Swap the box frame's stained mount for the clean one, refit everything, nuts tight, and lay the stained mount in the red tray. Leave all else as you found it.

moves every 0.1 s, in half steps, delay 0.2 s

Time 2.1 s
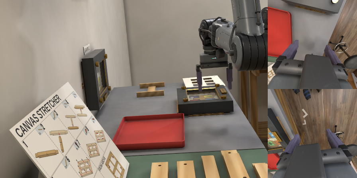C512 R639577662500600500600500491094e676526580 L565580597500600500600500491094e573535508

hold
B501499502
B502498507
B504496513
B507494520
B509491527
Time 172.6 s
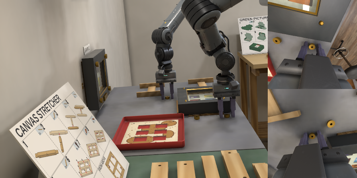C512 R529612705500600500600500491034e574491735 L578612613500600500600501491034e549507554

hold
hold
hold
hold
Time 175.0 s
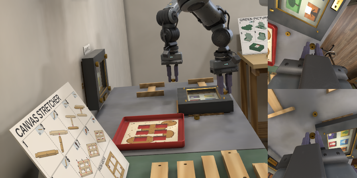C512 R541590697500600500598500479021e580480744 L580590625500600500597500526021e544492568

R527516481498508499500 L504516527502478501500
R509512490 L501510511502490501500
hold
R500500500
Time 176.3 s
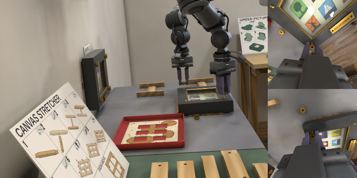C512 R548594691500600500600500503021e579482743 L580594633500600500583500555021e546496574

R501510498500424500500 L500510500500470500500
R500510500500452500500 L501510498500480500500
R500510500500478500500 L501510498
R502510501500492500500 L500510500500498500500
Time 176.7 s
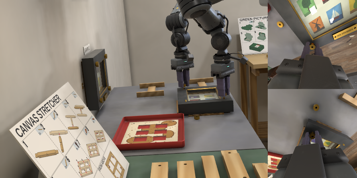C512 R548596691500600500584500554021e577479741 L580596633500600500569500572021e547500573

R502510501 L499510502
hold
L502504501
hold
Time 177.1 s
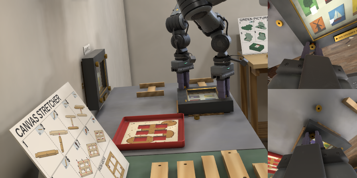C512 R548598691500600500582500557021e576480740 L580597633500600500569500573021e547501573

hold
R502504501500548500500 L502504501500548500500e497484510
R502504501500596500500 L502504501500596500500
R502504501500612500500 L502504501500612500500e493466521
R502504501500614500500 L502504501500614500500
R502504501500616500500 L502504501500614500500
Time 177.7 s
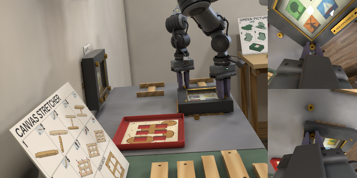C512 R548598691500600500600500505021e578483742 L580597633500600500597500525021e546495576

R502504501500616500500 L502504501500614500500e498464527
R502504501500614500500 L502504501500616500500
R502504501500614500500e509518505 L502504501500616500500e501462530
R502504501500616500500 L502504501500614500500e502474521
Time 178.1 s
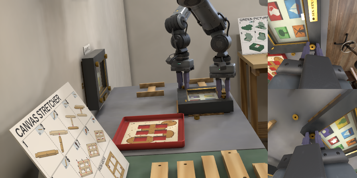C512 R547598691500600500569500428021e581488743 L580597633500600500582500443021e546488581

R503504499500616500500 L503504499500614500500e501486511
R503504499500614500500 L503504499500614500500e501502503
R503504499500614500500 L503504499500616500500
R503504499500616500500 L503504499501614498500e500500500
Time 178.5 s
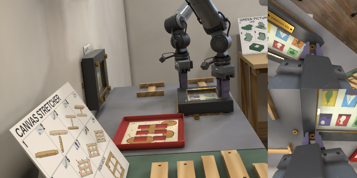C512 R547598691500600500491500400021e583492744 L580597633500600500512500401021e546484584

R503504499499616502500 L503504499500614500500e501508498
R503504499500614500500 L503506499500616500500e500504500
R503504499498614499500 L503506499500616500500e499508496
R503504499500616500500 L503506499500614500500e499502497
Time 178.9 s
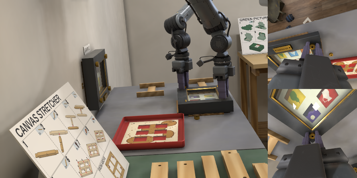C512 R547598691500600500419500441020e585496745 L580597633500600500432500426021e546483584

R503504499500616500500 L503506499501614498500e501506498
R503504499498614499500 L503506499500616500500e501508498
R503504499498614499500 L503506499500616500500e500504500
R501504498500616500500 L503506499501614498500e500500500
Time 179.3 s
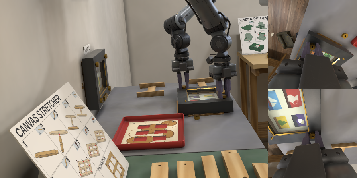C512 R548598691500600500403500523020e588499745 L580597633500600500400500503021e546484584

R501504498500616500500 L503506499500614500500e501498504
R501504498500614500500 L503506499500614500500e500504500
R501504498499614502500 L503506499500616500500e500502500
R501504498499616502500 L503506499500616500500e500502500
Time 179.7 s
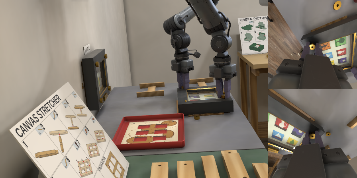C512 R548598691500600500454500589020e589502745 L580597633500600500436500577021e546483584

R501504498500608500510 L503506499501608498510
R500504500500568500509 L503506499501566498508
L503506499500524500500
hold
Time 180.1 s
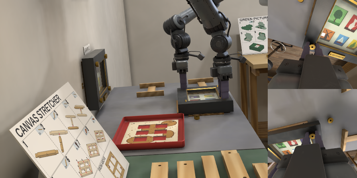C512 R548598691500600500522500597020e591505745 L580597633500600500502500600021e546481586

hold
R502500501
hold
hold
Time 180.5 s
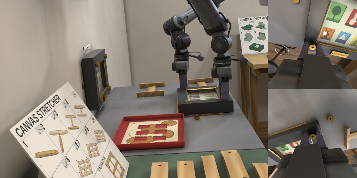C512 R548598691500600500524500597029e591505745 L580598633500600500504500600029e546482586

R500500500500454500500 L500500500500454500500
R500500500500406500500 L500498500500406500500
R500500500500388500500e489482501 L500500500500388500500
R498500499500388500500 L500500500500388500500
R500500500500388500500 L500500500498388499500
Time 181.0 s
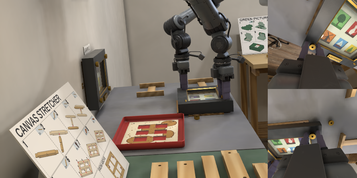C512 R548598691500600500479500598029e590503745 L580598633500600500460500592029e546487582

R501500498500388500500 L498500499498388499500
R500500500500386500500e488482498 L500500500500386500500
R500500500500386500500 L498500499499386502500
R498498499500388500500 L500500500500388500500
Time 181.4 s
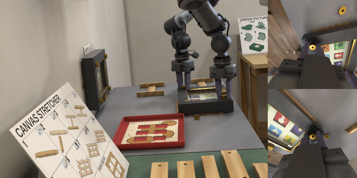C512 R548598691500600500413500548029e588500745 L580598633501600500404501530029e546495576

R502500501502388501500 L501500503500388500500e506524487
R500500500500388500500 L500500500500388500500e503506499
R500500500500388500500 L500500500500388500500e500500500
R500500500500386500500 L500500500498388499500e499498502
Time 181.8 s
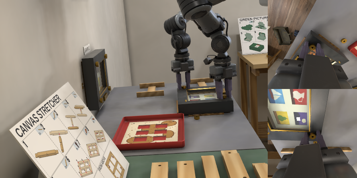C512 R548598691500600500406500465029e586497745 L580598633501600500415501447029e547500573

R500498500500386500500 L500500500498386499500e501502503
R499498502500388500500 L500500500499386502500e499498502
R500500500500388500500 L500500500500388500500e500500500
R501500498500388500500 L500500500500388500500e499498502
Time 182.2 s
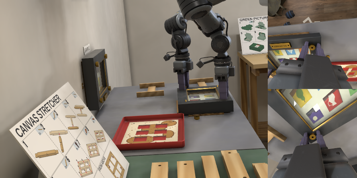C512 R548598691500600500465500406029e584493745 L580598633500600500485500401029e547500574

R500500500500386500500 L500500500500386500500e500500500
R498500499500388500500 L500498500500388500500e499496502
R500500500500388500500 L500500500498388499500e500500500
R500500500500388500500 L500500500498388499500e499500502
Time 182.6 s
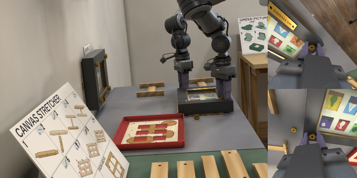C512 R548598691500600500548500412029e582489744 L580598633500600500565500424029e547500574

R500498500500386500500 L500500500500386500500e500502500
R500500500500386500500 L500498500500386500500e498496499
R500500500500388500500 L500498500500388500500e501500498
R500500500500388500500 L500500500500388500500e500498500
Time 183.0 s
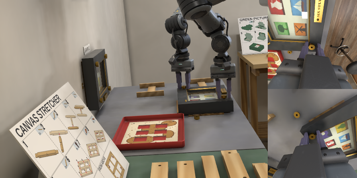C512 R548598691500600500598500479029e579485742 L580598633500600500600500499029e547500574

R502500501500396500471 L500502500500394500471
R500500500500436500500 L500500500500436500500
R500498500500478500500 L500500500500478500500
R500500500500496500500 L500500500
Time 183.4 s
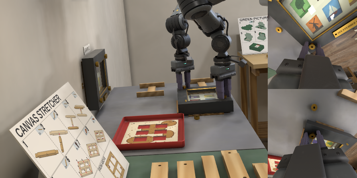C512 R548598691500600500584500553029e577481741 L580597633500600500572500570029e548502573

hold
hold
hold
hold
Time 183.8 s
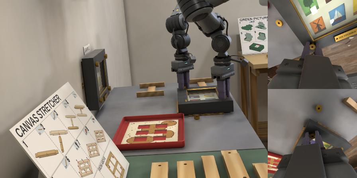C512 R548598691500600500582500557021e577481741 L580597632500600500569500573020e548502573

R500500500500548500500 L500500500500548500500e494480511
R500500500500596500500e508514507 L500500500500594500500
R500500500500612500500 L502500501500610500500
R502500501500612500500 L501500503500612500500
R502500501500612500500 L502500501500614500500e495466522
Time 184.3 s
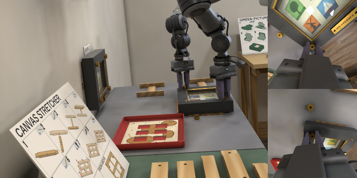C512 R548598691500600500600500504021e578484742 L580597632500600500597500525020e547497576

R502500501500612500500 L502500501500614500500
R502500501500614500500 L502500501500614500500e498460527
R502500501500614500500 L504500501500612500500
R502500501500612500500e509514505 L504500501500612500500
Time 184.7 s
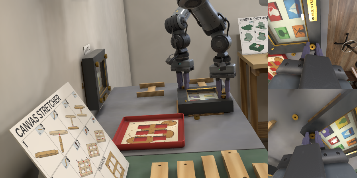C512 R547598691500600500569500427021e581489743 L580597632500600500582500443020e546489580

R502500501500612500500 L504500501500614500500e501478517
R504500499500612500500 L504500501500612500500e501492509
R504500499499614502500 L504500499500612500500e500500500
R503500499500614500500 L504500499501614498500e499502496
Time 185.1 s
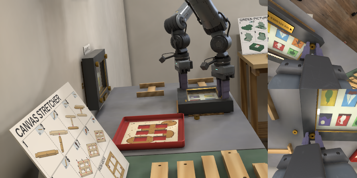C512 R547598691500600500490500400021e583492744 L580597633500600500511500401020e546484584

R503500499498612499500 L504500499501614498500e500498500
R503500499498612499500 L504500499500614500500e499502497
R503500499500612500500 L504500499500612500500e500502500
R503500499500614500500 L505500497500612500500e499500497
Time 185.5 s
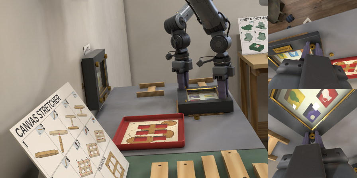C512 R547598692500600500418500442021e586496745 L580598633500600500432500427020e546484584

R503500497500614500500 L503500497501614498500e500496500
R503500497498612499500 L503500497500614500500e500498500
R501500498498612499500 L503500497500612500500e499504496
R501500498500612500500 L503500497500612500500e500500500
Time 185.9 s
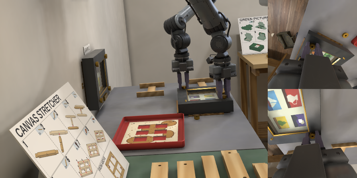C512 R548598692500600500403500524021e588499745 L580598633500600500400500504020e546483585

R501500498500614500500 L501500496500614500500e501504498
R501500498499612502500 L501500496500612500500e500498500
R501500498499612502500 L501500498500612500500e501504498
R501500498500614500500 L501500498500614500500
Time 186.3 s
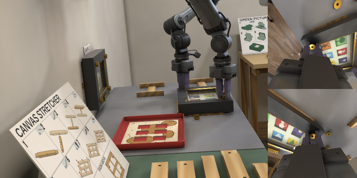C512 R548598691500600500464500593021e589503745 L580598633500600500446500584020e546483585

R501500498500606500510 L501500498500604500510
R500500500500564500508 L501500498500564500509
R500500500500522500500 L501500498500524500500
hold
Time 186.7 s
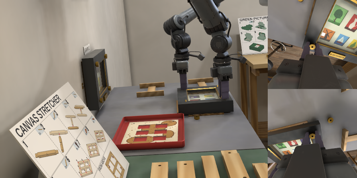C512 R548598691500600500523500597025e591505745 L580598633500600500502500600023e546480587

hold
hold
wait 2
R500500500500452500500 L499500502500452500500
R500500500500406500500e491484501 L499500502500404500500
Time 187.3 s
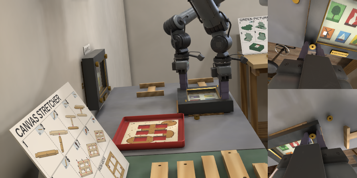C512 R548598691500600500524500597029e591506745 L580598632500600500505500600029e546480587

R500500500500388500500 L500500500500388500500
R498498499500388500500 L501500498498388499500
R500500500501388498500 L500502500498388499500
R500500500500386500500e490484499 L500502500500386500500
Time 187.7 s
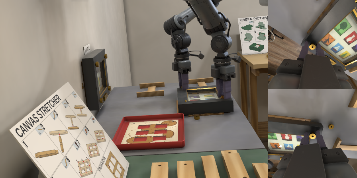C512 R548598691500600500450500586029e589502745 L580598633501600500433500574029e546487581

R500500500500386500500 L498500499499386502500
R500500500500388500500 L500498500500388500500
R500500500500388500500 L499500502500388500500
R501500498500388500500e490482499 L500500500500388500500
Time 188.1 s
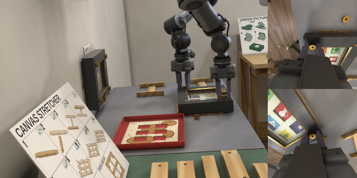C512 R548598691500600500404500528029e588499745 L580598633500600500400500508029e546496576

R502498501500388500500 L502500501500388500500e504516493
R500498500500386500500 L500500500498388499500e501502503
R499500502500386500500 L499500502498388499500e501500504
R500500500500388500500 L500500500500386500500e500500500
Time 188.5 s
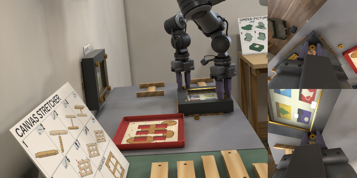C512 R548598691500600500422500437029e586495745 L580598633501600500436500423029e547500574

R501500498500388500500 L500500500499386502500e500500500
R501500498500388500500 L500500500500388500500e501500503
R499500502500388500500 L500500500500388500500e500500500
R500500500500386500500 L499500497498388499500e500500500
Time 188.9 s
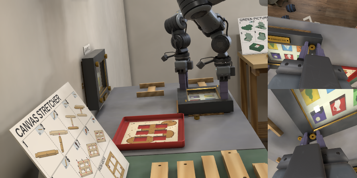C512 R548598691500600500496500400029e583492744 L580598633500600500517500401029e547500574

R498498499500386500500 L500500500498388499500e499500502
R500500500500388500500 L500500500500386500500e499498502
R500500500500388500500 L500500500500386500500e500498500
R500500500500388500500 L500500500500388500500e500500500
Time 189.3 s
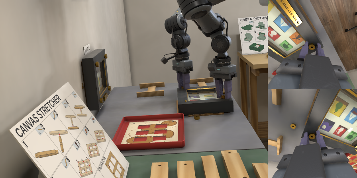C512 R548598691500600500573500431029e581488743 L580598633500600500585500448029e547500574

R500500500500388500500 L500500500500388500500e500502500
R502500501500386500500 L500500500500388500500e500500500
R500498500500388500500 L500500500500388500500
R500498500500396500471 L500500500500394500471e507524490
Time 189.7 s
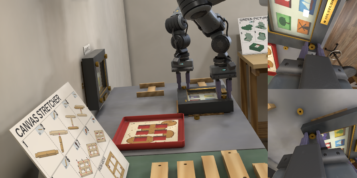C512 R548598691500600500599500510029e578484742 L580598632500600500595500530029e547500574

R500500500500434500500 L502500501500434500500
R500500500 L500500500500478500500
hold
R502500501500500500500 L500500500
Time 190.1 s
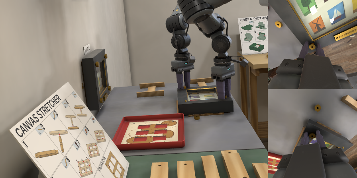C512 R548598691500600500582500557025e577481741 L580598633500600500569500572029e548503572

hold
hold
hold
R500500500500548500500 L500500500500546500500
R500500500500596500500 L500500500500594500500
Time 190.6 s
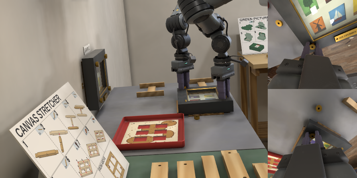C512 R548598691500600500582500557021e577481741 L580598632500600500569500573021e548503572

R502500501500612500500e510516507 L502500501500612500500e492466518
R502500501500612500500 L502500501500614500500
R502500501498612499500 L502500501500612500500
R502500501498612499500 L502500501500612500500e493460523
